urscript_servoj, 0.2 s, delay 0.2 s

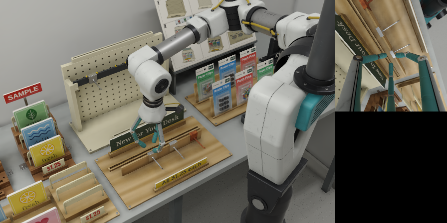R joints 77 28 -97 105 -111 81 155, 430 -18 78, 10 -3 -99, -25 97 -5, 30, tips 0 -21 199, 19 11 199, -18 10 199. Torso joints 497. Base. Camera -210 652 1048, 48 -57 -66, -76 -65 0
servoj([1.3391, 0.4886, -1.6929, 1.8294, -1.9407, 1.4164, 2.7104])
rq_move(212)
set_thumb([0.000, -0.021, 0.199])
set_index([0.019, 0.011, 0.199])
set_middle([-0.018, 0.010, 0.199])
set_torso([0.497])
set_base([0.000, 0.000, 0.0000])

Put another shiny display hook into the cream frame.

servoj([1.3210, 0.4822, -1.6995, 1.8073, -1.9484, 1.4036, 2.7076])
rq_move(211)
set_base([0.000, 0.000, 0.0005])
